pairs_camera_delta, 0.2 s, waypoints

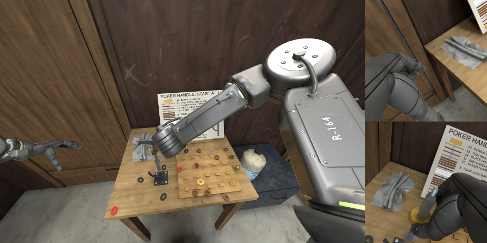R -110 105 485, -38 70 60, 2 -65 76, 15, tips 12 17 105, 13 50 105, 5 38 53, -8 36 47, -18 35 43. L -457 143 493, 34 75 57, -5 62 -78, 81, tips 13 10 103, 18 -89 104, 3 -90 105, -11 -90 102, -24 -88 86. Base. Camera 622, 0 -78 -62

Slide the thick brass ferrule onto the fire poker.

R: position x=+0 y=+32 z=+24 rotation rx=+0.0 ry=-1.4 rz=+1.8 grip=-15 thumb thumb_x=+2 thumb_y=+6 thumb_z=-1 index index_x=+1 index_y=-6 index_z=-2 middle middle_x=+0 middle_y=+0 middle_z=+1 ring ring_x=+0 ring_y=+0 ring_z=+1 little little_x=+0 little_y=+0 little_z=+0 | L: position x=+0 y=+0 z=+0 | base forward=+0 left=+0 turn_left=+0.0
